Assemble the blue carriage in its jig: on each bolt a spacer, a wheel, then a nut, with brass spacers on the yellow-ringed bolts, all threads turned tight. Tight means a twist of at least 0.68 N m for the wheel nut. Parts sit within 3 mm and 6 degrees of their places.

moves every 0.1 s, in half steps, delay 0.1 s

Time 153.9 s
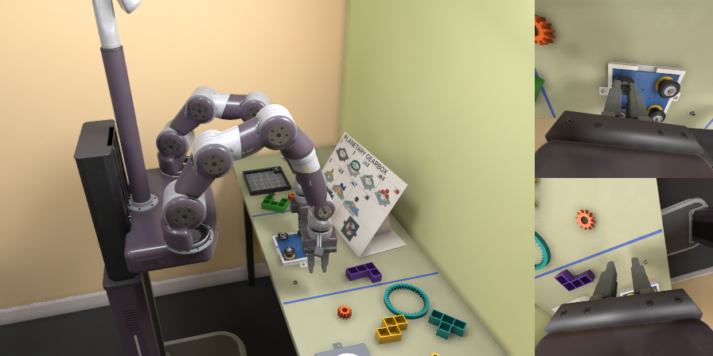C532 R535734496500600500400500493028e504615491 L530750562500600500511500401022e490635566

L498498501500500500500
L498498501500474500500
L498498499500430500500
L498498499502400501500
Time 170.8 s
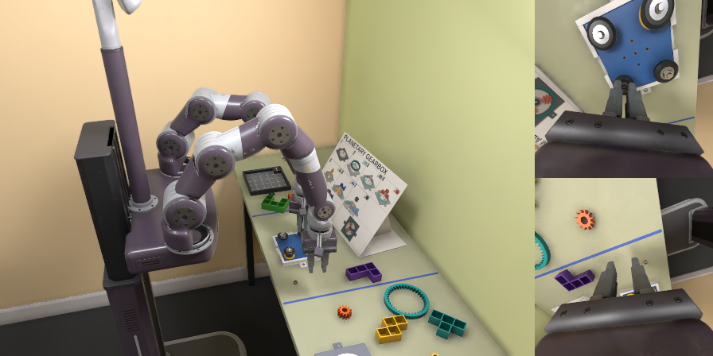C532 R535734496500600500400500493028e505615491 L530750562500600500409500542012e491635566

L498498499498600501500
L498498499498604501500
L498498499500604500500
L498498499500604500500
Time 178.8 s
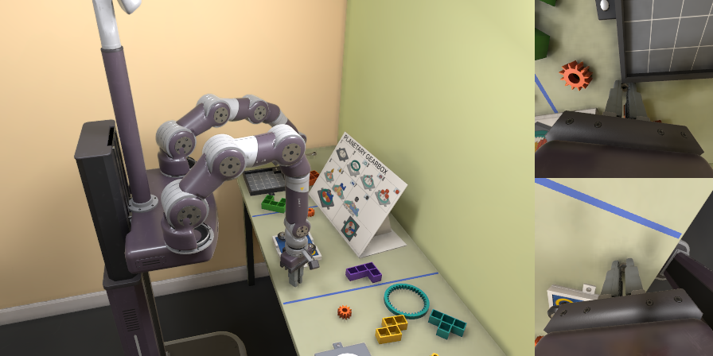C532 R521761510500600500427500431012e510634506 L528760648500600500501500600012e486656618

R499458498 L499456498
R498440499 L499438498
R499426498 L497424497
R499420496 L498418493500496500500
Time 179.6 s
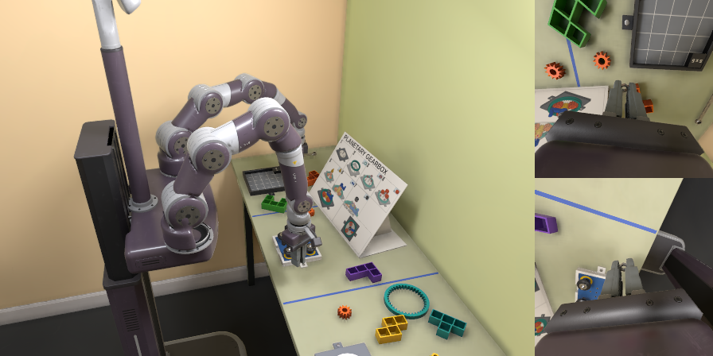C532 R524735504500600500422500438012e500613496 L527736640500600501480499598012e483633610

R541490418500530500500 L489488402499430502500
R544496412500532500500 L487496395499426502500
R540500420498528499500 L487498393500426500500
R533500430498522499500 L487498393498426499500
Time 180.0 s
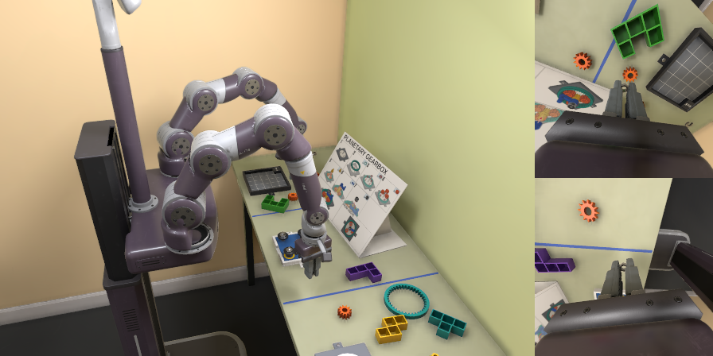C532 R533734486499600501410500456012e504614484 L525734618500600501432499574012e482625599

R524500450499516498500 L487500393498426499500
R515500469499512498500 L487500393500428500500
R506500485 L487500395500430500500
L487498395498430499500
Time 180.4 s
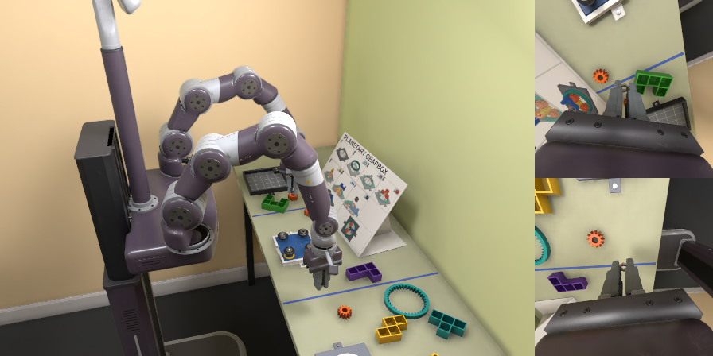C532 R537734479500600500406500465012e505615479 L523734595499600501404499528012e482621586

R498498499 L487500395498432499500
L489500394498432499500
L489500394498432499500
L487500395500434500500
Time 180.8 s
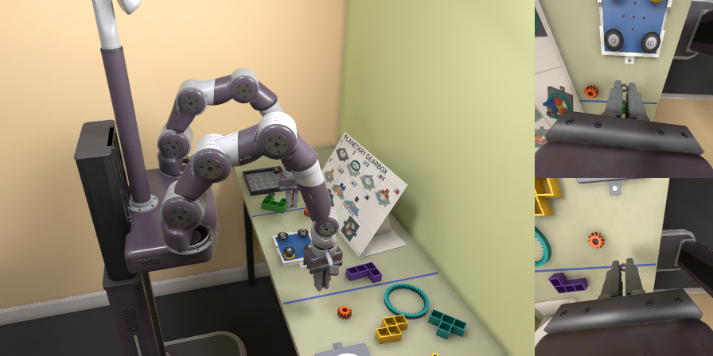C532 R537734479500600500406500465012e505615479 L520734572499600500403500477012e482619572

L487498395501434498500
L489500396499434498500
L490504400498436499500
L489510408498442499500
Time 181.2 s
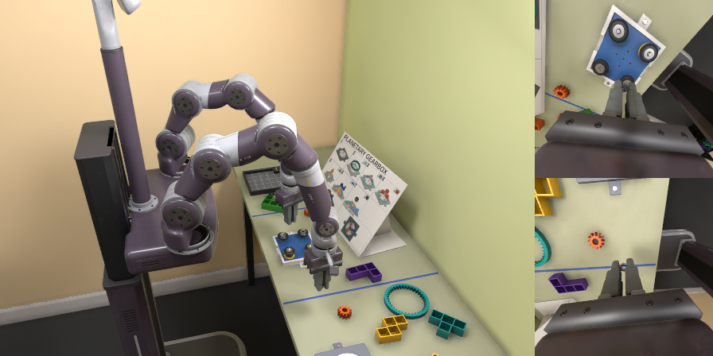C532 R537734478500600500406500465012e505615479 L518735550500600501425500434012e480620559

L491522427498454499500
L495536449498468499500
L497542472498482499500
L496540491498492499500
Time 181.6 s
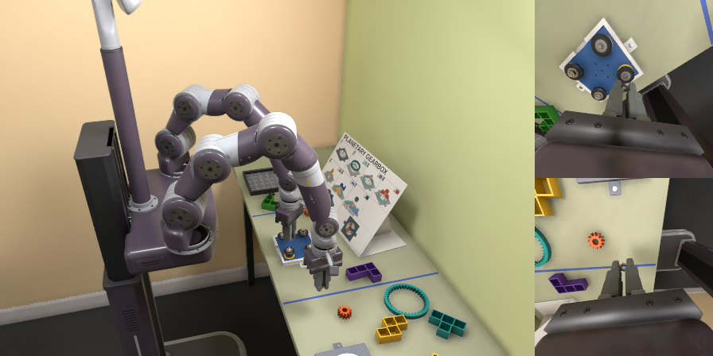C532 R537734478500600500406500465012e505615479 L517742538499600500444500417012e482625551

L496528499
L498514499
hold
hold
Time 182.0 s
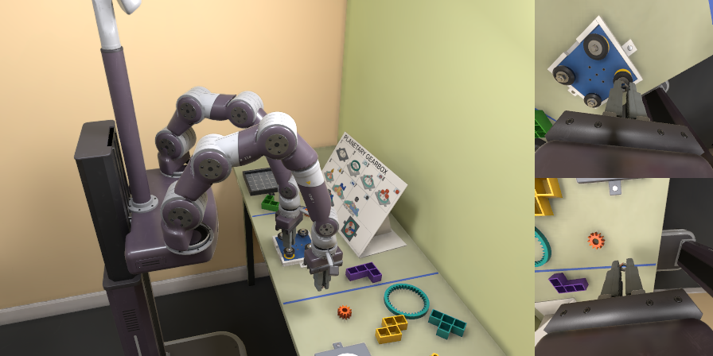C532 R537734478500600500406500465012e505615479 L517746537500600500445499416012e483629550

L499498502
hold
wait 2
R497498503 L497500503
R498496506
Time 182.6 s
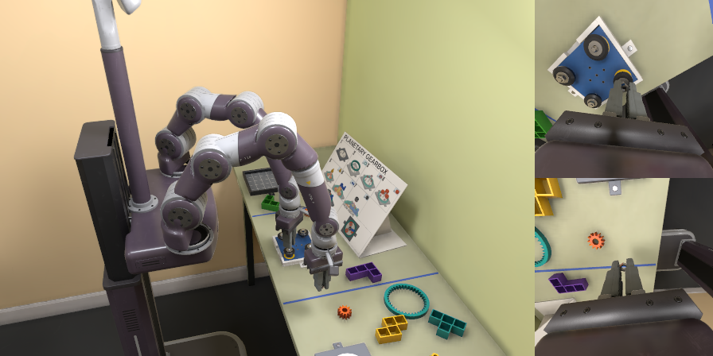C532 R537734478500600500406500465012e505615479 L517746537500600500445499416012e484629550

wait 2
L498498501
hold
L498500501
L497504503
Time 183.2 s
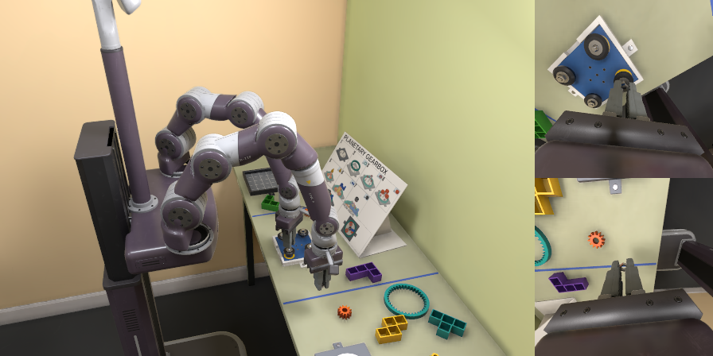C532 R537734479500600500406500465012e505615479 L517746538500600500445499416012e484629551

L497508503
L497512503
L498512501
L498508501501500498500
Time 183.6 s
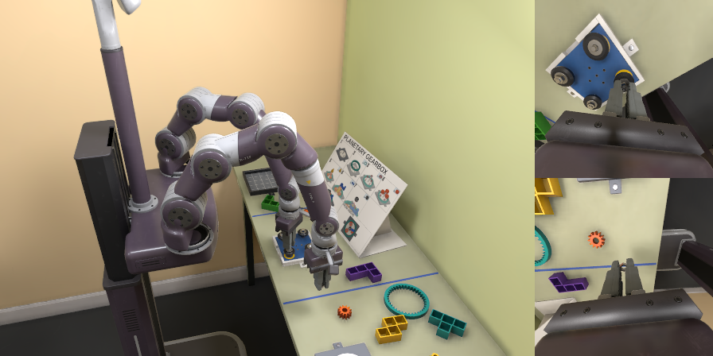C532 R537734479500600500406500465012e505615479 L516748538499600500445499416012e485631550

hold
L498500501
hold
hold
L498500501500542500500
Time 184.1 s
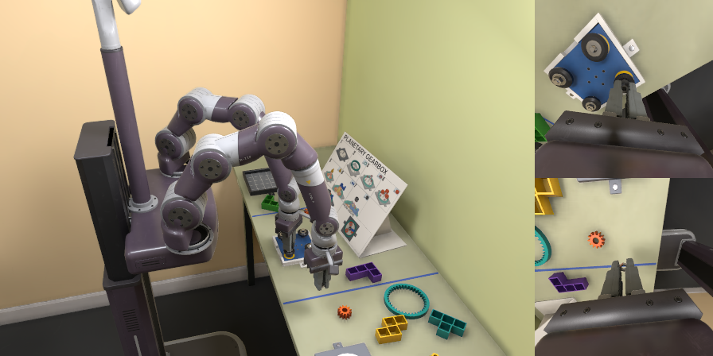C532 R537734479500600500406500465012e505615479 L517749538500600500445500416012e485631550

L499500502500586500500
L499500502500602500500
L499500502500604500500
L499500502500604500500
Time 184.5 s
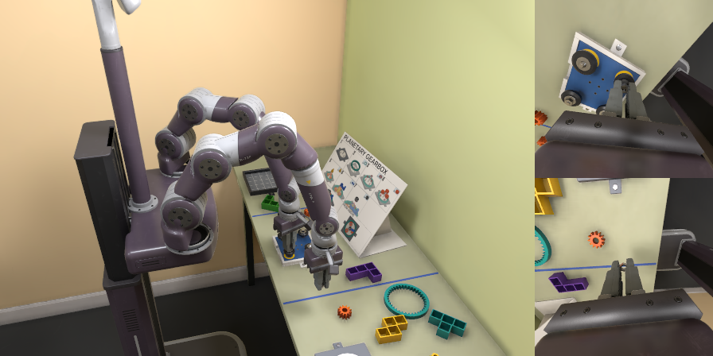C532 R537734479500600500406500465012e505615479 L517749538500600500407500462012e485631550

L499502502499602502500
L499502502499604502500
L499502502498604499500
L500502500498604501500
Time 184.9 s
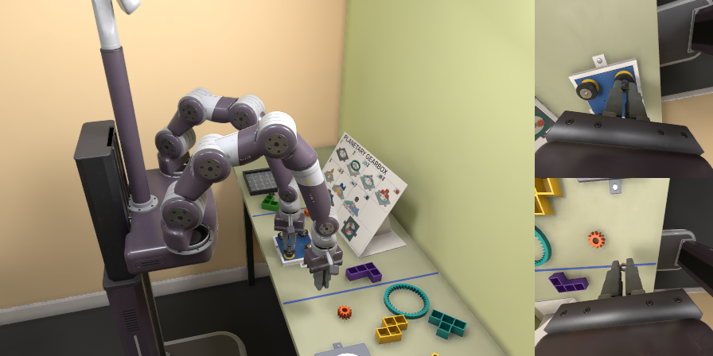C532 R537734479500600500406500465012e505615479 L517749538500600500408500538012e485631550

L500502500499604502500
L498502499500602500500
L498502499500602500500
L498502499500604500500
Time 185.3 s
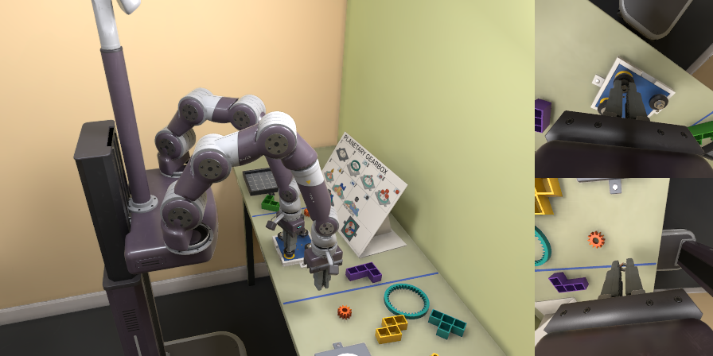C532 R537734479500600500406500465012e505615479 L517749538500600500461500592012e485631550

L498502499500604500500
L498502499499604502500
L498502499499604502500
L498502499500602500500
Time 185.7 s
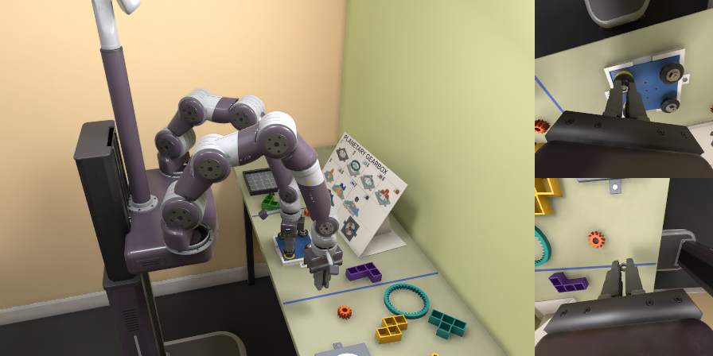C532 R537734479500600500406500465012e505615479 L517749537500600500537500593012e485631550

L496502501498602499500
L496502501498604501500
L496502501500604500500
L496502501500604500500
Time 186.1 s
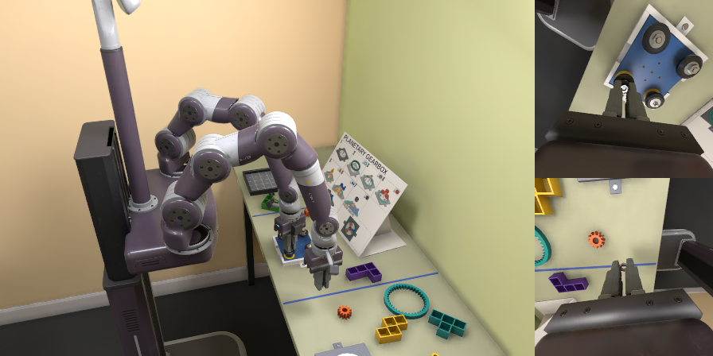C532 R537734479500600500406500465012e505615479 L517749537500600500592500540012e485631550

L496502501500604500500
L496502501500602500500
L495502503499602502500
L495502503499604502500
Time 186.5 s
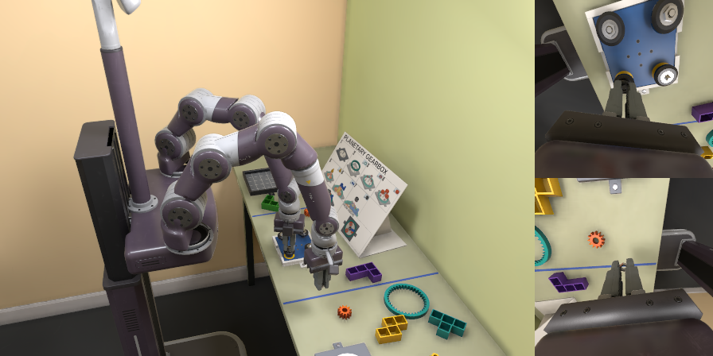C532 R537734479500600500406500465012e505615479 L517749537500600500593500464012e485631549

L497502503499604502500
L497502503500604500500
L497502503500604500500
L497502503499602502500
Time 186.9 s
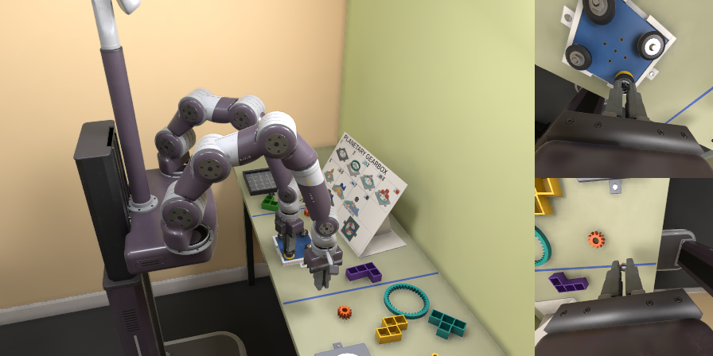C532 R537734479500600500406500465012e505615479 L516749537500600500541500409012e485631550

L497502503499596502510
L497502503500560500508
L498500501498514499500
L498498501500458500500
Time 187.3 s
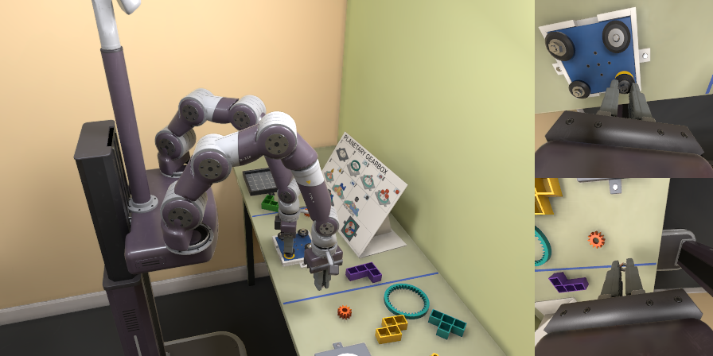C532 R537734479500600500406500465012e505615479 L516750538500600500487500401020e485631550

L498498501500412500500
L498498501500394500500
L499498502501390498500
L499498502502390499500
